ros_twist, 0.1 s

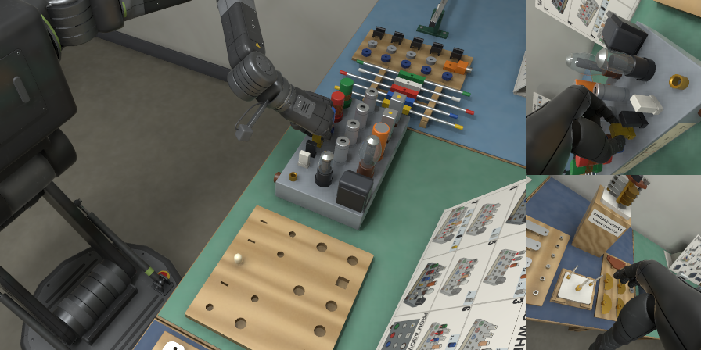R 443 -352 248, 0 0 -100, 98 -19 0, 96, tips 15 -12 123, 21 106 124, 4 106 125, -13 107 122, -28 104 102. L 476 409 74, -1 48 -88, -100 -9 -4, 7, tips 15 -32 124, 15 -62 126, 7 -45 62, -10 -42 56, -22 -42 51. Base. Camera 773 -259 807, -35 54 -77, 84 54 -1

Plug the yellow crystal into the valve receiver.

right_twist: {linear: {x: 0.000, y: 0.000, z: 0.000}, angular: {x: 0.00, y: 0.00, z: 0.00}}
right_gripper: {position: 0.096}
right_thumb: {thumb_x: 0.000, thumb_y: 0.000, thumb_z: 0.000}
right_index: {index_x: 0.000, index_y: 0.000, index_z: 0.000}
right_middle: {middle_x: 0.000, middle_y: 0.000, middle_z: 0.000}
right_ring: {ring_x: 0.000, ring_y: 0.000, ring_z: 0.000}
right_little: {little_x: 0.000, little_y: 0.000, little_z: 0.000}
left_twist: {linear: {x: 0.005, y: 0.001, z: -0.013}, angular: {x: 0.00, y: 0.00, z: 0.00}}
left_gripper: {position: 0.000}
left_thumb: {thumb_x: 0.000, thumb_y: 0.000, thumb_z: 0.000}
left_index: {index_x: 0.000, index_y: 0.000, index_z: 0.000}
left_middle: {middle_x: 0.000, middle_y: 0.000, middle_z: 0.000}
left_ring: {ring_x: 0.000, ring_y: 0.000, ring_z: 0.000}
left_little: {little_x: 0.000, little_y: 0.000, little_z: 0.000}
cmd_vel: {linear: {x: 0.000, y: 0.000}, angular: {z: 0.00}}
